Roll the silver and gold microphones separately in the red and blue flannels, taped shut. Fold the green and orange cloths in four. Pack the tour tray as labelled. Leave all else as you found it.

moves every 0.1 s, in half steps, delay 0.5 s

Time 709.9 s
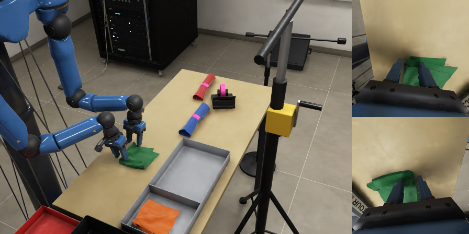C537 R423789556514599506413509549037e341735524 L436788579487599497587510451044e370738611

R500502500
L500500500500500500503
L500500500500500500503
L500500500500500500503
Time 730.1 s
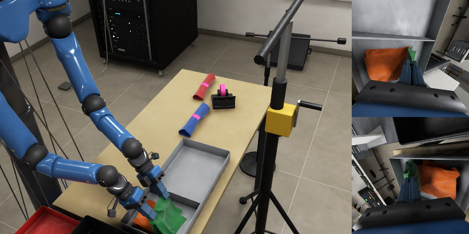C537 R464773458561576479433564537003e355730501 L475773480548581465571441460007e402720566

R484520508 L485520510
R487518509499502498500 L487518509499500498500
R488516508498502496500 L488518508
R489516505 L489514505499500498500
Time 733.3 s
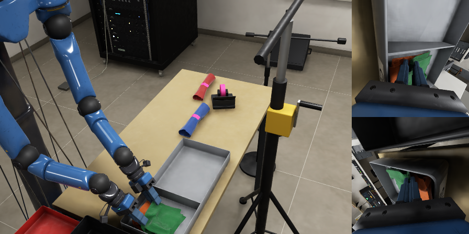C537 R455787464564574478435567537004e343735507 L466788486550579464569438461015e394727574

R498498501
hold
hold
hold
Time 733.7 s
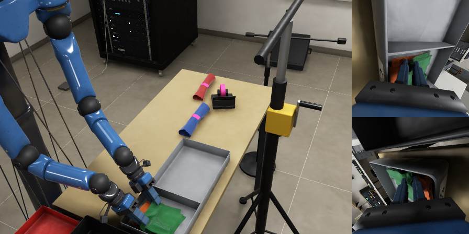C537 R455787464564574478435567537017e344735507 L466788486550579464569438461015e394727574

hold
R500498500 L498498501
R498496501 L498496501
R496496502 L496496502
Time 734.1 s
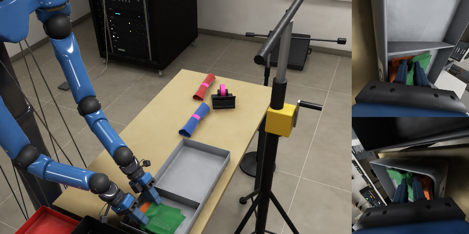C537 R454787464564574478435567537017e343735507 L466788486550579464569438461020e394727574

R496494504 L495492503
R492488506501500502500 L491488504501500502500
R487480506 L487482506
R486476507501500502500 L484476508501500502500
R485474510502500504500 L485474510502500504500
R485472510503500505500 L485472510503500505500
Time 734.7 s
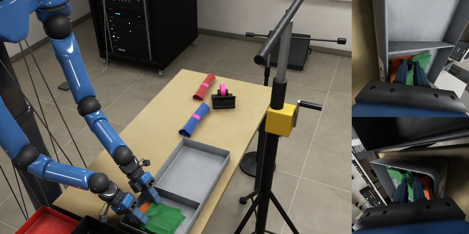C537 R454787464564574478435567537017e343735507 L465787486550579464569438461020e394728575

R487470509503500505500 L487470509504500507500
R488470508504500507503 L486470507505500506503
R488468511506500513500 L487466509507500510500
R488464511509500513504 L488464511507500514500
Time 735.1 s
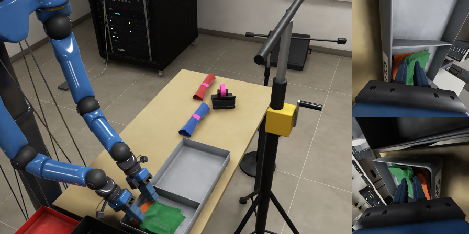C537 R451782465563575479434566537017e341735508 L462782488549580464570440461020e392729577

R488462513510500515500 L488462513508500516500
R488464513508500516500 L488462513510500515500
R488466513508498516500 L490464512510500515500
R489468510510500515503 L492468511508500516503
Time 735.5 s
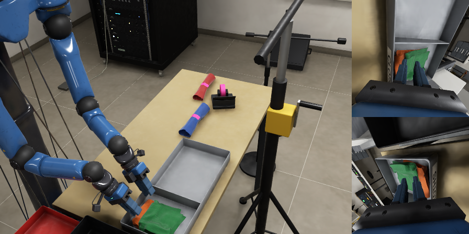C537 R449777467560578480432562539017e339736508 L459777490545583466572444459020e391730578

R493476508508500512500 L493474508506500513500
R496482506504500509500 L494480505504500509500
R496490504503500505500 L496490504
L498496501501500502500
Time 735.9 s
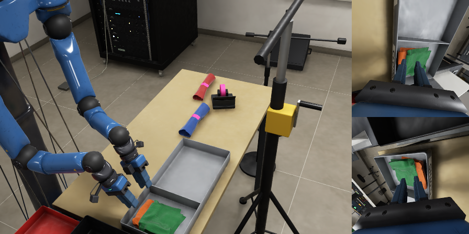C537 R445768470549586486424550543021e343735507 L456767493534590473578456456023e393728576

hold
L500500500
B500501500
B500509500
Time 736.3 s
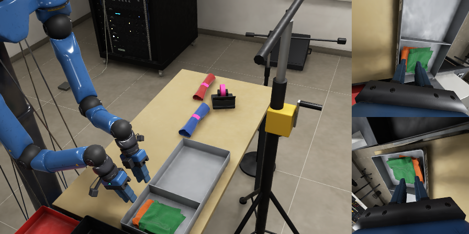C537 R444763472542590491421541545024e348733505 L455762494527593476582465454026e396726573

B501523500
R503498505 B502537500
B502543500
B502540500
B501528500
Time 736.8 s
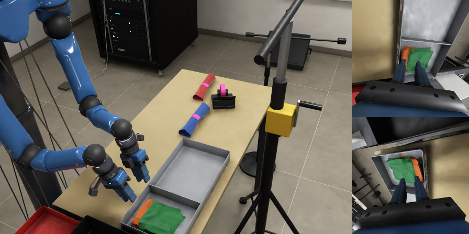C537 R444762472542590491421541545024e348733505 L455762495526594477582466454026e397726573

L495498494502500499500 B501512500
B504504500
B511508499
B519519499
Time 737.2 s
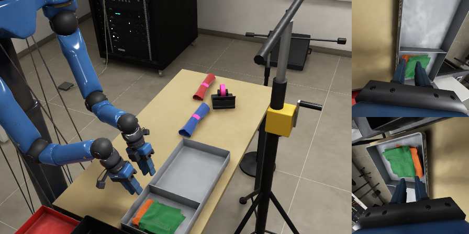C537 R451763483542590491421541545024e355733517 L462762506526594477582466454026e404726585

B525528500
B528534501
B528535501
B526532501
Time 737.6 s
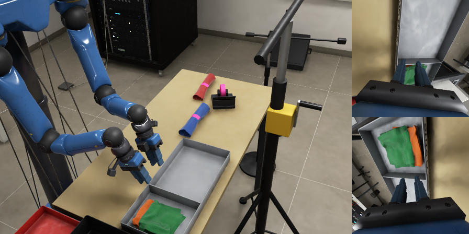C537 R456762492541591490421541545024e361733524 L467762515526594477582466454026e409726592

B521525500
B514516499
B507507499
R493496499500500500500
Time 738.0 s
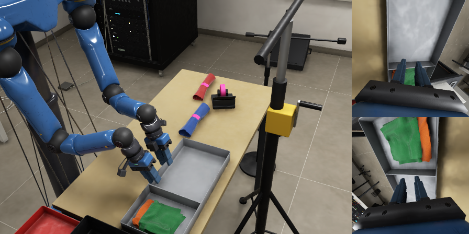C537 R466762493542590491421541545024e374733529 L477762516527594478581465453026e422726596

hold
hold
hold
hold
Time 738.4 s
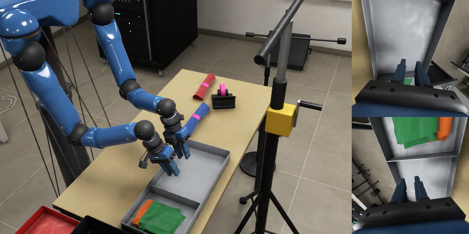C537 R485763501541591491420541545024e389733534 L496763524526594477582466454026e437726602

R500500500 L502502504500500500506
R490498498 L505500522
R477496498500500500503 L507500546503500501511
R468496498 L508500565505498502500
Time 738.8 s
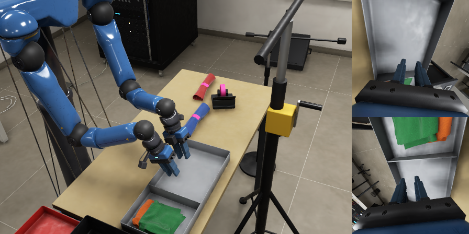C537 R484762501541591491420541545024e389733534 L495762524526594477582466454026e437726602

R463496498500500500504 L512500577505498502506
R459494498 L516502586505498502500
R455496496 L517504592505500502506
R451496496 L516506595506500504500
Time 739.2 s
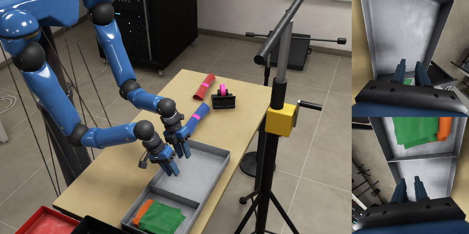C537 R484762501541591491420541545024e388733535 L496762526526594477582466454032e437727604

R446494496 L515506597506498504505
R445494497499500498500 L515504597505498502500
R444494495499500498504 L515504593505498502506
R441494494 L513506588
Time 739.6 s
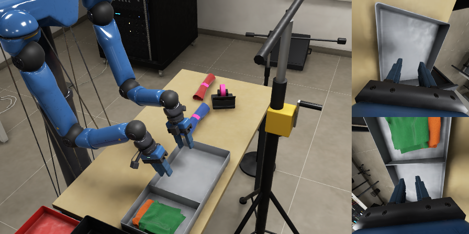C537 R476761501541591491420541545028e383735536 L499763542525595481583468453043e435731612

R441494494500500500505 L513506583504500503503
R442494496 L512508577504500503500
R442494496500500500507 L513512574503500501503
R442494496 L511514575503500501500
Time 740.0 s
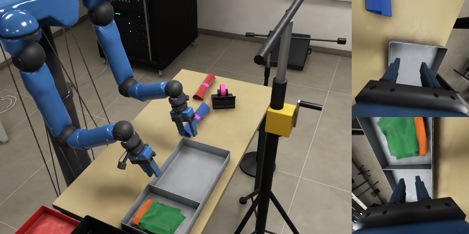C537 R464760500542590491421541545028e373737539 L503764564524596485584472453054e432734623

R444494495 L510516578504498503503
R445496494 L509520576
R448496495 L510520573503500501503
R453494497 L508520570
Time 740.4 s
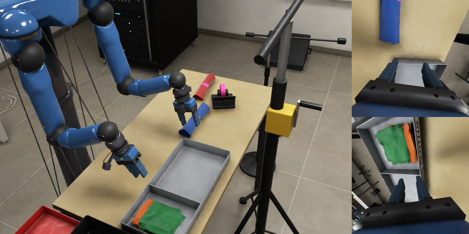C537 R451759498542590491421542545033e364738543 L505765582522597487584475452063e429736630

R458496497498500501504 L508520565502500504503
R462498496 L507520559
R467496496500500500505 L507518550501500502503
R474498497 L504514538
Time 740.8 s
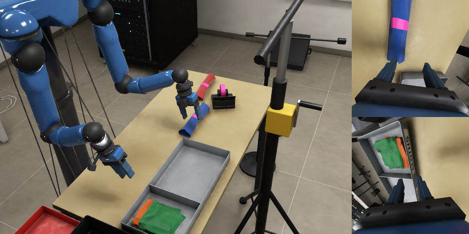C537 R438758497543590491421542545035e357738549 L508769600520597488585477453069e426737635

R481498498 L503510528
L503506514
R497500499
hold
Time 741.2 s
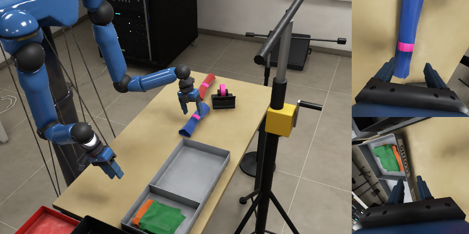C537 R429757497543590490421542544035e353737554 L510773613519598489585478452075e424737638

hold
hold
hold
L498498501
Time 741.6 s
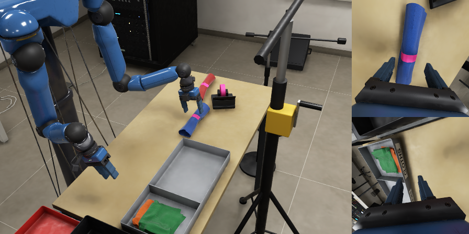C537 R424756496543590490421542544040e351737556 L511776621518598489585479452078e423738639

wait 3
L500510500
L500522500
L501530502
L504532503
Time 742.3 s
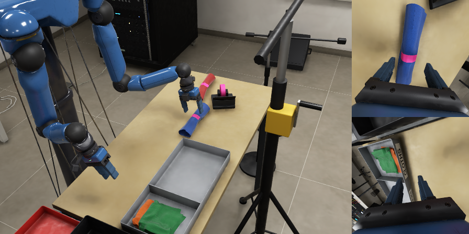C537 R424756496542590490421542544040e351737556 L511776621518598490585479452078e423738639

L503530501
L503528501
L503522501
L502518499
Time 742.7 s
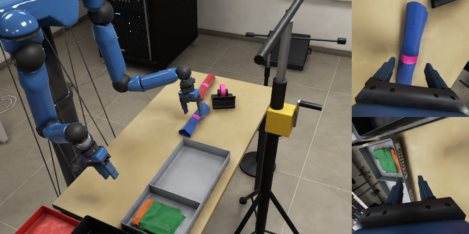C537 R424756496542590490421542544040e351737556 L511779621518598490585479452078e423738639

L502516499
L502514499
L504510498
L502508499
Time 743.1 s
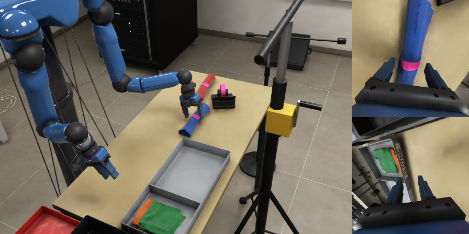C537 R424756496542590490421542544040e351737556 L511785621518598489585479452078e422738639

hold
hold
L500498500500500500492
hold
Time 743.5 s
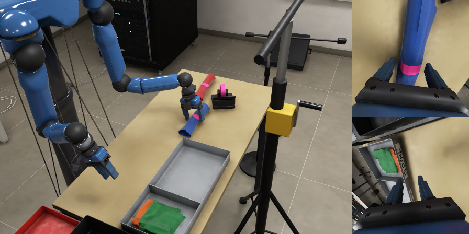C537 R424756496542590490421542544040e351737556 L512789621518598490585479452078e422738639

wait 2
L500500500500500500492
hold
L500500500500500500493
hold
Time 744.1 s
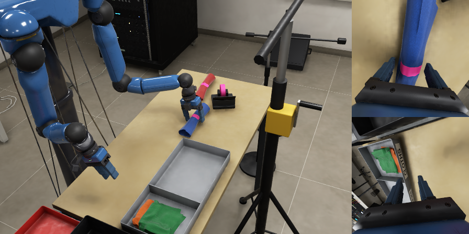C537 R424756496542590490421542544040e351737556 L512790621518598490585479452078e423738639

L500500500500500500493
hold
hold
hold
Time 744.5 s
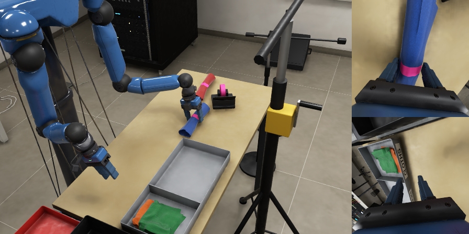C537 R424756496542590490421542544040e351737556 L512790621518598490585479452062e423738639

L500498500500500500490
L500498500500500500490
L500500500500500500490
L500500500500500500490
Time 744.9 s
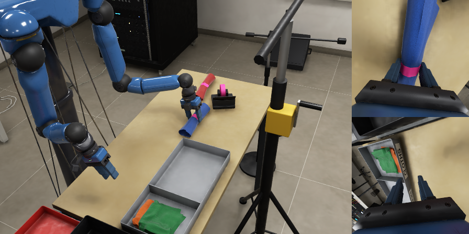C537 R424756496542590490421542544040e351737556 L512790621518598490585479452048e423738639

L500498500500500500490
hold
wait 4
L500500500
hold
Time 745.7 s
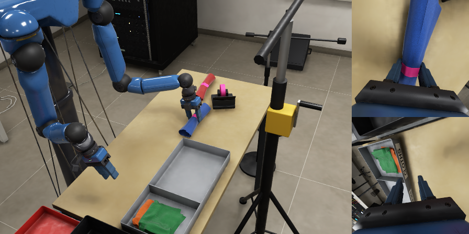C537 R424756496542590490421542544040e351737556 L512790621518598490585479452044e423738639

hold
L500496500
L497492499
L497488499
L496484497
L496482496
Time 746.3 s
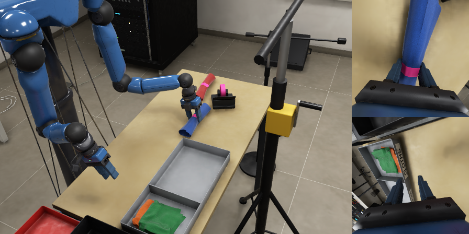C537 R424756496542590490421542544040e351737556 L512790621518598490585479452044e423738639

L495478494
L493476490
L490478489
L490480489
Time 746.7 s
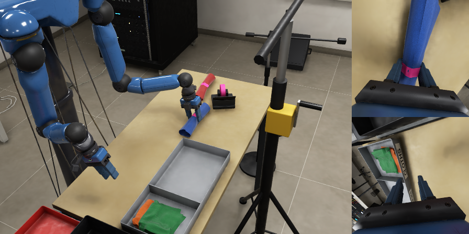C537 R424756496542590490421542544040e351737556 L512789621518598490585479452043e422738639

L493484490
hold
L497496499
hold
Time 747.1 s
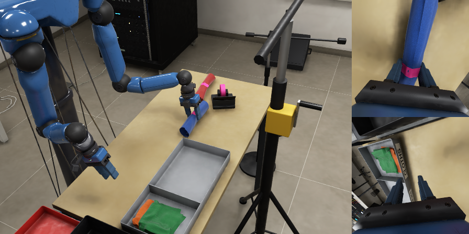C537 R424756496542590490421542544040e351737556 L511785619518598490585479452043e422738639

hold
hold
L498484492
L495470482
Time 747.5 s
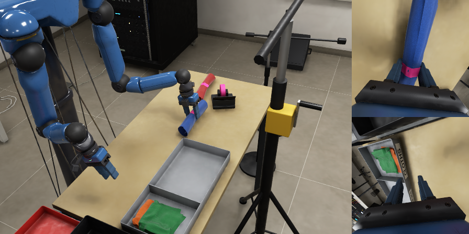C537 R424756496542590490421542544040e351737556 L509782617518598490585479452043e421738638

L493462472
L491460464
L490464458
L491470455
L493478450
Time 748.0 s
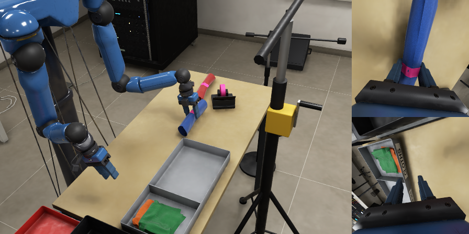C537 R424756496542590490421542544040e351737556 L509780616518598490585479452043e421738638

L495484445
L497488437
L502490428
L505490421
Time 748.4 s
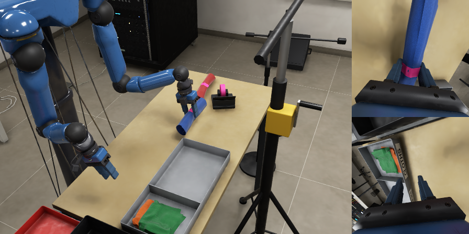C537 R424756496542590490421542544040e351737556 L507772608518598490585479452043e423738637

L505490417
L504492415
L507492416
L506494419
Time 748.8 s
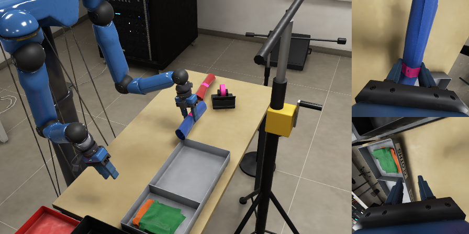C537 R424756496542590490421542544040e351737556 L506769594518598490585479452043e426737634

L504496419
L503496422
L503496422
L503498418
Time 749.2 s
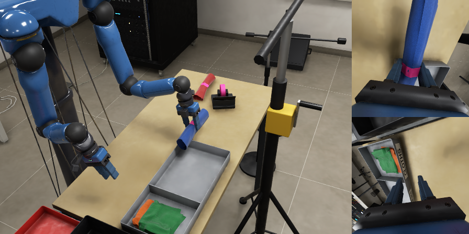C537 R424756496542590490421542544040e351737556 L508768576518598490585480452043e433735626

L504498415
L503498418
L503498420
L502500428
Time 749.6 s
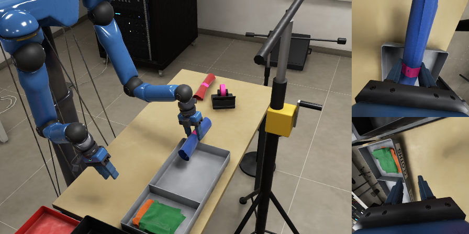C537 R424756496542590490421542544040e351737556 L509768558518598490585480452043e440731617

L503500438
L503500452
L500500464
L500502478
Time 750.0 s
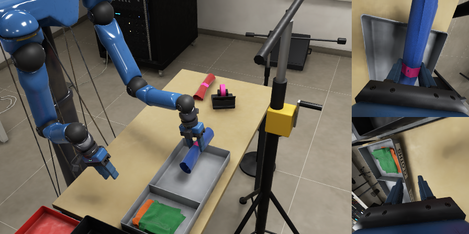C537 R424756496542590490421542544040e351737556 L510768539518598490585480452043e445724605

L499506485
L501508488
L498512492
L499510494
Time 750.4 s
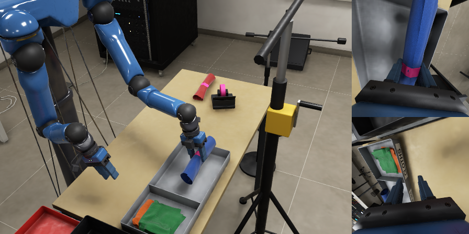C537 R424756496542590490421542544040e351737556 L510769526518598490585480452043e449717595

L500506496
L499502498
hold
hold
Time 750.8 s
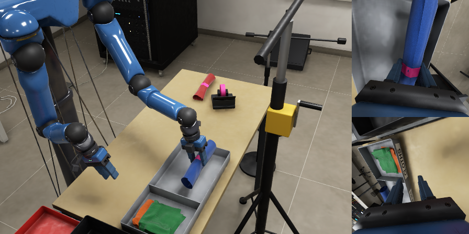C537 R424756496542590490421542544040e351737556 L510771523518598490585479452043e450714592

hold
hold
L500508500
L502520499
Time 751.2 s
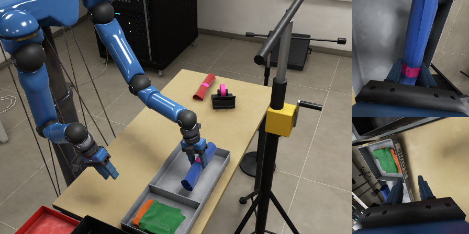C537 R424756496542590490421542544040e351737556 L510773522518598490585479452043e451714591

L502528499
L502530499
L502528499
L502524499
L500520500
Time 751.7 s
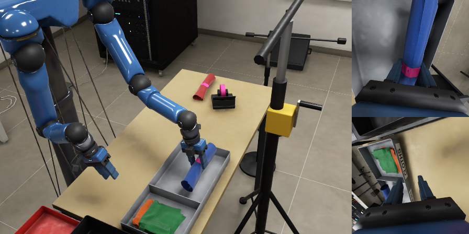C537 R424756496542590490421542544040e351737556 L510775522518598490585480452043e451713591

L500518500
L500516500
L500514500
L498512501
